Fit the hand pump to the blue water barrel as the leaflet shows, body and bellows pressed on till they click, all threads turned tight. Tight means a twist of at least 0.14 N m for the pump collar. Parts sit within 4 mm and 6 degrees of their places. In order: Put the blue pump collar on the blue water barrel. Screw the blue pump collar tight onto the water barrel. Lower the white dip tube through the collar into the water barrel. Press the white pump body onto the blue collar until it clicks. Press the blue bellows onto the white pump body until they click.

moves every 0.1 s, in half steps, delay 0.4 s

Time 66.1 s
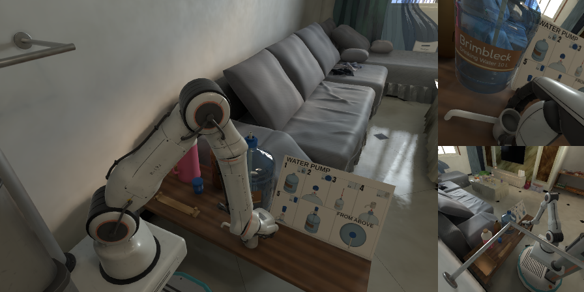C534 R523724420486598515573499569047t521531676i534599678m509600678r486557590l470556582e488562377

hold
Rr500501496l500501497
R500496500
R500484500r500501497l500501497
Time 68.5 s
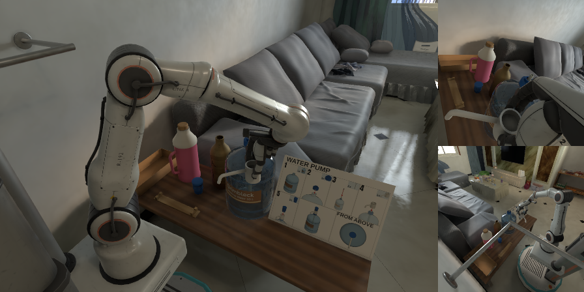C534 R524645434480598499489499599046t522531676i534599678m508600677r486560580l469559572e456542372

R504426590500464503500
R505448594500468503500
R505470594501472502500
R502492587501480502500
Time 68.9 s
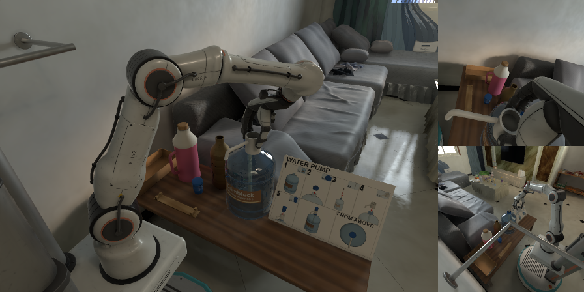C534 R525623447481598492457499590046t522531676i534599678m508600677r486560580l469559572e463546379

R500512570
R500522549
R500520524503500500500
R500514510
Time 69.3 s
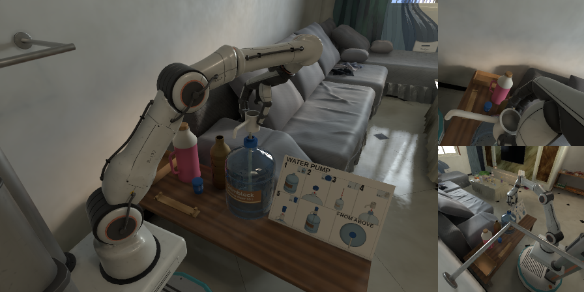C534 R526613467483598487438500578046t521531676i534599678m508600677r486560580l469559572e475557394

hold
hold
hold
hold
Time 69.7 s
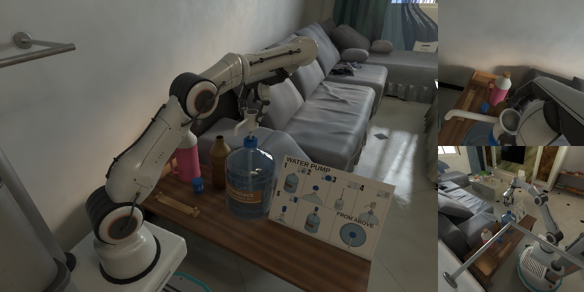C534 R527617476483598486436499577046t522531676i534599678m508600677r486560580l469559572e480566401

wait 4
R496504498
R496510498
R496520498501500502500
R496530498
R499534498t505542486i496476493r500501499
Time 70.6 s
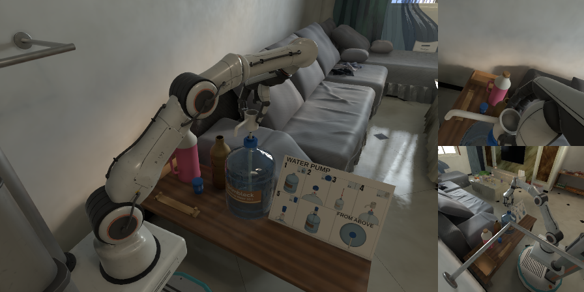C534 R527618476483598487436499577046t522531676i534599678m508600677r486560580l469559572e480566401

R499530498
R499522498
R499514498
hold
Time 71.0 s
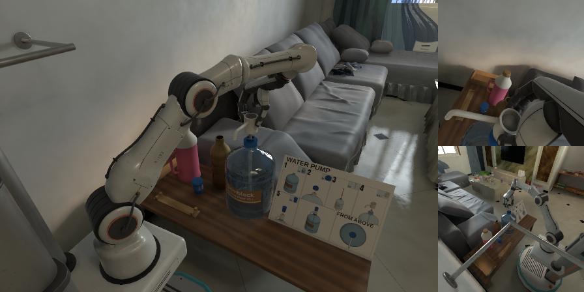C534 R526623476482598487436498577046t521531676i534599678m508600677r486560580l469559572e480565401

hold
hold
R499500498500498500500
R500502500500494500500
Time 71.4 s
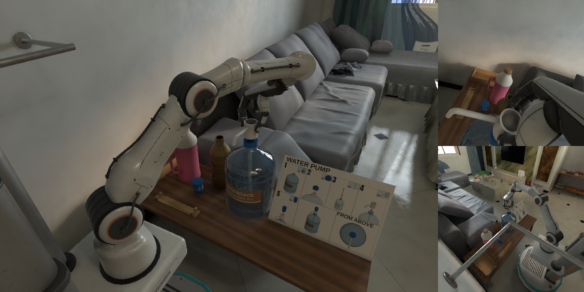C534 R526628476482598488436498577046t523531676i533599678m508599677r486561579l469559572e480565401

R500506500500494497500
R497506500t503542487m501479493
R496506498500500500500
R499506498
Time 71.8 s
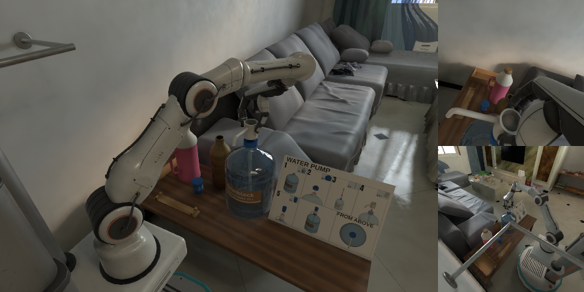C534 R526628476482598488436498577046t523531676i533599678m508599677r486561579l469559572e480565401

R499508498
R499508498
R499508498
R499506498
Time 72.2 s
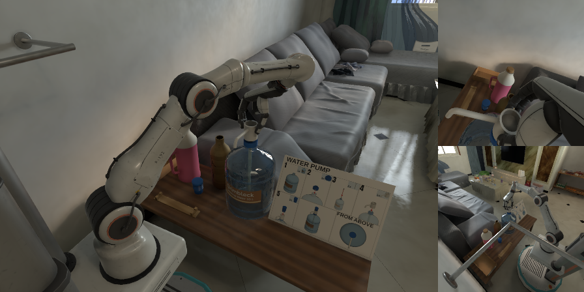C534 R526630476483598487434498575047t523531676i533599678m509600678r486561579l469559572e480566402

R499506498
hold
R499498498t502543486
hold
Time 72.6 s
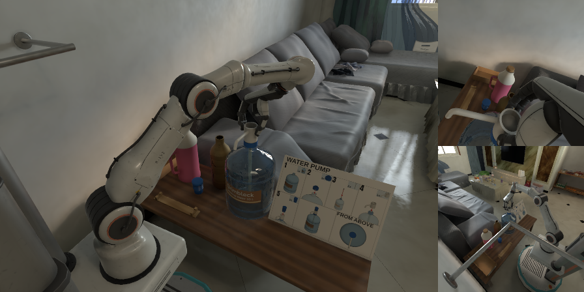C534 R526632476483598487434498575047t523531676i533599678m509600678r486561579l469559572e481566402

hold
hold
hold
hold
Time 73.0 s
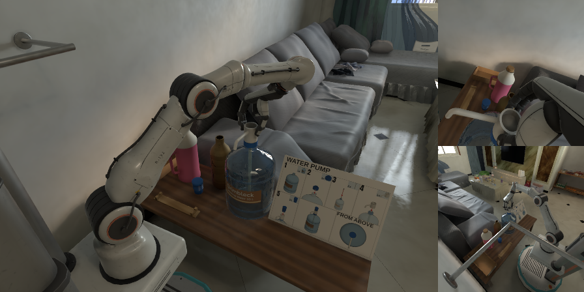C534 R527632476483598487434498575047t523531676i533599678m509600678r486561579l469559572e481566402

R499500498
R499506498
R499512498
R499522498
R499530498
R499536498t503543486i498478494
R499538498
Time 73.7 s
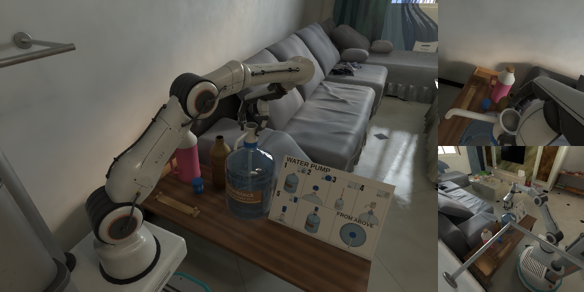C534 R526632476483598487434498575047t522531676i533599678m509600678r486561579l469559572e481566402

hold
hold
R499528496
R499520496
R498516497
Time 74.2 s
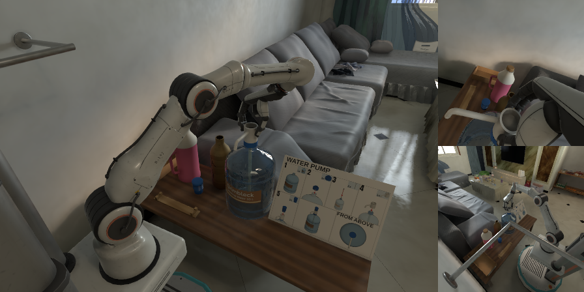C534 R527633476483598488434498575046t523531676i534598678m509599677r486561579l469559572e481566402

R498510497
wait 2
R498506497
R498500497
R498496497
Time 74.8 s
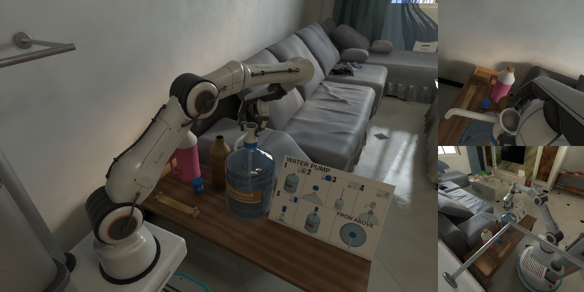C534 R526633476483598487434498575046t523531676i534598678m509599677r486561579l469559572e481566402

R499494498
R499494498
R498494497
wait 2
R499496498t502533491i498484496m499484495
R499498498t501511498i499494499m500494499
Rt500499500i500501500m500501500
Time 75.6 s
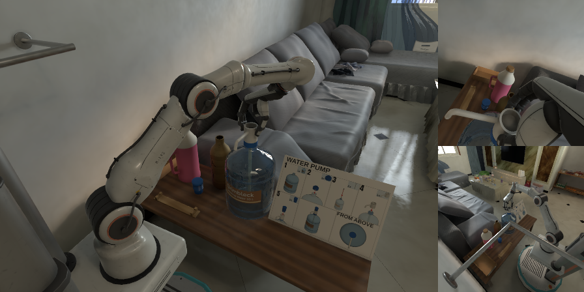C534 R526633476483598487434498575047t522531676i534598678m509599678r486561579l469559572e480566402

Rt500499500i500501500
Rt500499500i500502500m500502500
Rt500498500i500502500m500502500
R499498498t500495500i500505500m500505500r500499502l500499502
Rt499491500i499511500m500512500r500496504l500500504
Rt499488500i499515500m500515500r500497509l500498505
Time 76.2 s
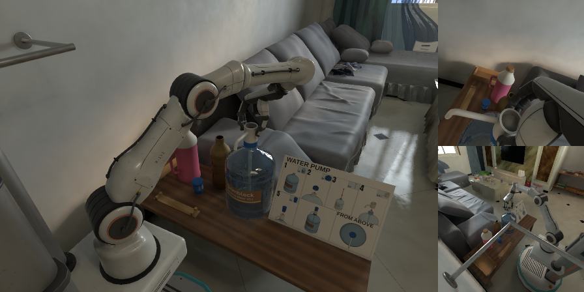C534 R527632476483598487434498575051t522529676i534600678m509601678r486561579l469559572e481566402

R497494500t499488500i499514500m500513500r500499506l501497508
R494478499t500493500i500508500r500500504l501498505
R488460501r500500503l500501504
R472440505503498498500r500500503l501500502
R451430510504498495500r500500503l501499503
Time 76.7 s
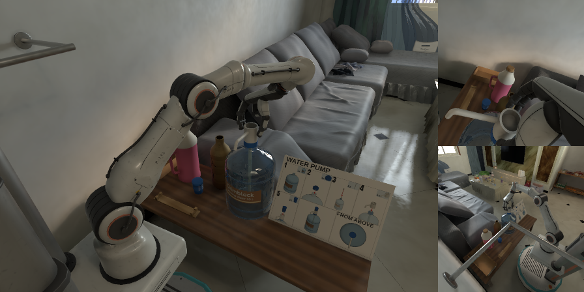C534 R527632476483598487434498575071t522520677i534612678m509613678r486557584l468558576e481566402

R429444513504498495500r500500503l501498503
R409470517505498494500r500500503
R399506519507498493500
R394532520509498491500
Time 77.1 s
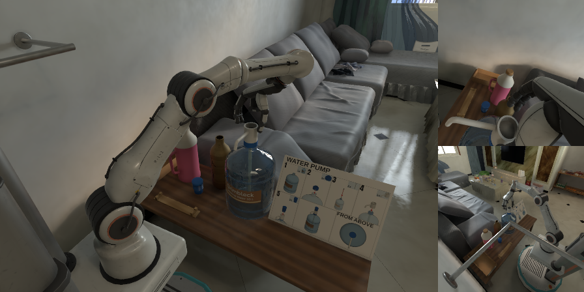C534 R524625477483598488433498575085t522513677i534619678m509620678r486557590l469557582e478563401

R400560521509498491500
R411576519510498490500
R424590517510498490500
R433596515512498489500
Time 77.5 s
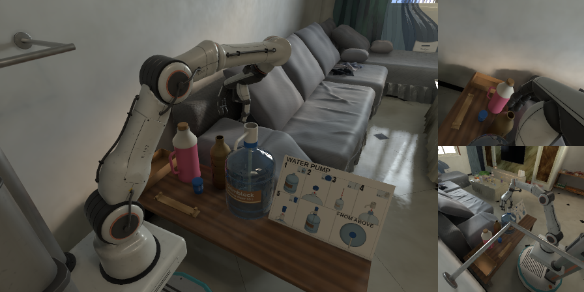C534 R506618481489599492432499574085t522513677i534619678m509620678r486557593l470555585e464551396

R438604516512498489500
R443608516512496489500
R450610515512496489500
R455610516512498489500
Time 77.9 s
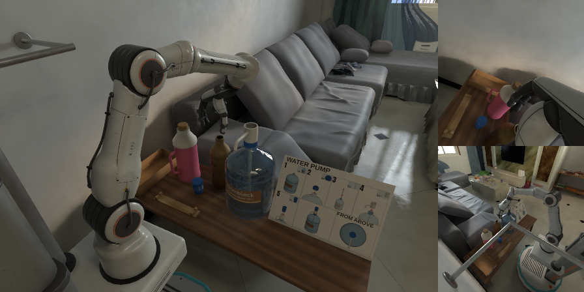C534 R487634486496600497431499572085t522513677i534619678m509620678r486557593l470555585e451545391

R458612517513498491500
R462614519513498491500
R466614521510498490500
R469612522509498491500
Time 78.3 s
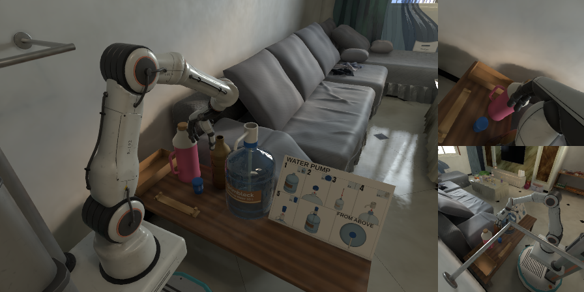C534 R475657490504600504429500571085t522513677i534620678m509620678r486557593l470555585e448544393

R476608522508498494500
R483598517507498495500
R491574511
R498546504
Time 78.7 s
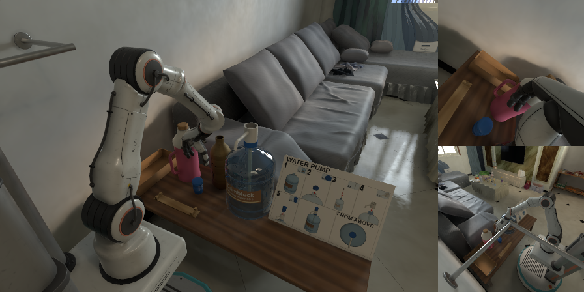C534 R467682495511599511429500570085t522513677i534620678m509620678r486557593l470555585e449549402

R502520499
R502506499
hold
hold
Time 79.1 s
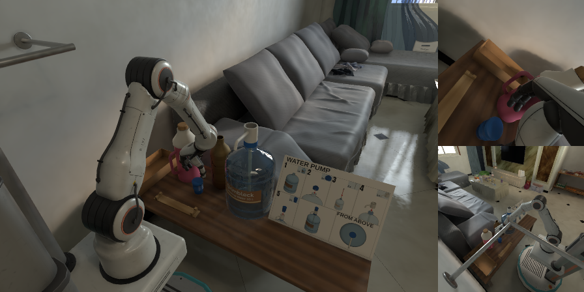C534 R463702500514598514428501569085t522513677i534619678m509620678r486557593l470555585e453557414

hold
hold
R499504498t500505500i500496500m500495500
R500514500
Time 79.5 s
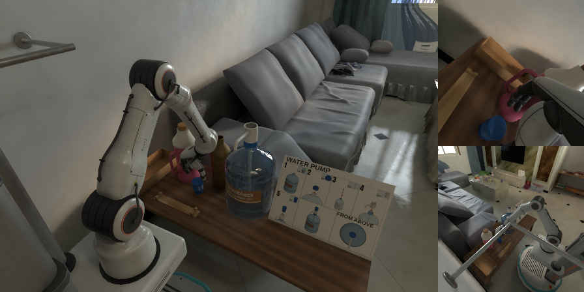C534 R463705500514598515428500569085t522513677i534619678m509620678r486557593l470555585e454559415

R500526500t500505500i500496500m500495500
R500536500t500504500i500495500m500495500
R500544497t500504500i500495500m500495500
R500546497t499504500i500495500m500495500
R500544497t499504500i500495500m500495500
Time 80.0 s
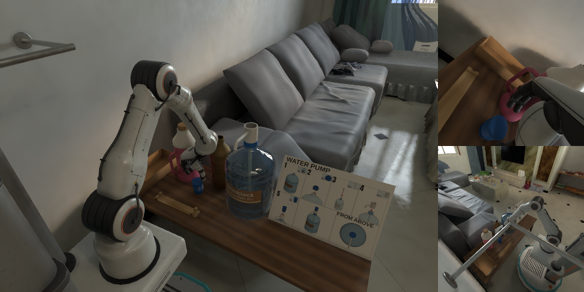C534 R463708500514598515428500569078t522517677i534616678m509616678r486557593l470555585e454560416

R500536500t500504500i500494500m500495500
R500524500t500504500i500494500m500495500
R500514500t500504500i500494500m500495500
R500506497502500499500t500504500i500494500m500495500
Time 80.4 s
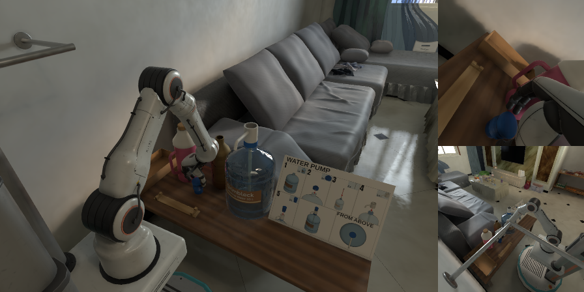C534 R463718500514598514428500569068t521521677i534611678m509610678r486557593l470555585e457566421

Rt500504500i500494500m500495500
Rt500504500i500494500m500495500
Rt500504500i500494500m500495500
Rt500504500i500494500m500495500
